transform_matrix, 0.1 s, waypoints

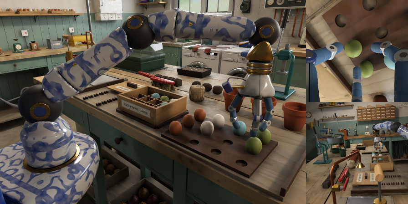R 303 -529 94, -15 -3 -99, 96 22 -15, 58, tips 0 -37 146, 32 19 147, -32 19 147. Base. Camera -300 -538 386, 83 43 -36, 46 -89 -2
matrix: -0.225 0.963 -0.149 0.303 0.974 0.223 -0.028 -0.529 0.006 -0.151 -0.988 0.094; gripper: 0.058; thumb: 0.000 -0.037 0.146; index: 0.032 0.019 0.147; middle: -0.032 0.019 0.147
base: 0.000 0.000 0.000

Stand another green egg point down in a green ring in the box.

matrix: -0.221 0.963 -0.154 0.300 0.975 0.219 -0.031 -0.538 0.004 -0.157 -0.988 0.092; middle: -0.032 0.018 0.147
